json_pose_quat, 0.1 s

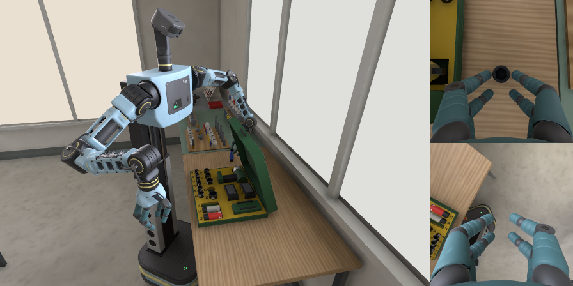R 302 -476 266, 0 0 -100, -34 -94 0, 24, tips 18 -20 131, 19 21 131, -19 20 131, -19 -20 131. L 262 380 69, -36 -25 -90, -57 82 0, 31, tips 19 24 131, 19 -24 131, -19 -22 131, -19 23 131. Base. Camera 708 -894 812, -38 81 -45, 91 42 -1
{"right": {"position": [0.302, -0.476, 0.266], "rotation": [0.001, -0.985, 0.174, 0.000], "gripper": 0.024, "thumb": [0.018, -0.020, 0.131], "index": [0.019, 0.021, 0.131], "middle": [-0.019, 0.020, 0.131], "ring": [-0.019, -0.020, 0.131]}, "left": {"position": [0.262, 0.380, 0.069], "rotation": [0.217, 0.294, -0.929, 0.067], "gripper": 0.031, "thumb": [0.019, 0.024, 0.131], "index": [0.019, -0.024, 0.131], "middle": [-0.019, -0.022, 0.131], "ring": [-0.019, 0.023, 0.131]}, "base": [0.000, 0.000, 0.000]}

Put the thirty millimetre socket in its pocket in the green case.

{"right": {"position": [0.301, -0.476, 0.266]}, "left": {"position": [0.262, 0.380, 0.083], "gripper": 0.044, "thumb": [0.019, 0.034, 0.131], "index": [0.019, -0.034, 0.131], "middle": [-0.019, -0.033, 0.131], "ring": [-0.019, 0.034, 0.131]}}
